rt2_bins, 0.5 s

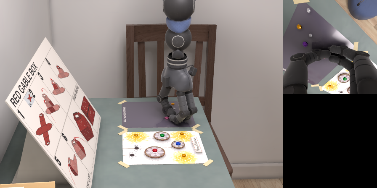R 468 -560 803, 0 0 -100, 9 100 0, 0, tips 0 -10 157, 15 9 159, -15 7 158. Base. Camera 1353 212 1426, -63 -66 -42, -73 69 1

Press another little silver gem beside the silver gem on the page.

0 128 128 133 128 128 128 255 128 129 128 128 127 128 128 127 128 128 128 128
